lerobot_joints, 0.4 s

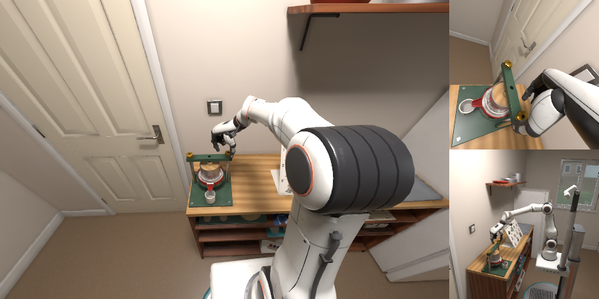R joints 1 7 105 21 55 -83, 614 103 254, 0 -2 -100, 68 73 -1, 41, tips 17 19 177, 22 101 178, 9 62 105, -14 57 94, -30 55 85. Torso joints 519. Base. Camera 25 147 775, 75 -7 -65, -9 -100 0
{"j1.pos": 0.5, "j2.pos": 7.2, "j3.pos": 105.0, "j4.pos": 21.4, "j5.pos": 55.0, "j6.pos": -82.8, "grip.pos": 30, "thumb_x.pos": 17.3, "thumb_y.pos": 18.7, "thumb_z.pos": 177.3, "index_x.pos": 21.8, "index_y.pos": 100.6, "index_z.pos": 178.4, "middle_x.pos": 8.9, "middle_y.pos": 61.7, "middle_z.pos": 105.4, "ring_x.pos": -13.7, "ring_y.pos": 57.0, "ring_z.pos": 93.8, "little_x.pos": -30.0, "little_y.pos": 55.2, "little_z.pos": 85.1, "t1.pos": 519.4, "forward.pos": 0.0, "left.pos": 0.0, "turn_left.pos": 0.0}

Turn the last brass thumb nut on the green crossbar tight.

{"j1.pos": 4.0, "j2.pos": 2.1, "j3.pos": 111.0, "j4.pos": 23.0, "j5.pos": 56.3, "j6.pos": -87.4, "grip.pos": 18, "thumb_x.pos": 22.2, "thumb_y.pos": 33.8, "thumb_z.pos": 176.8, "index_x.pos": 21.7, "index_y.pos": 100.4, "index_z.pos": 178.4, "middle_x.pos": 8.8, "middle_y.pos": 61.7, "middle_z.pos": 105.5, "ring_x.pos": -13.8, "ring_y.pos": 57.1, "ring_z.pos": 93.8, "little_x.pos": -29.7, "little_y.pos": 55.1, "little_z.pos": 85.1, "t1.pos": 519.4, "forward.pos": 0.0, "left.pos": 0.4, "turn_left.pos": 0.1}
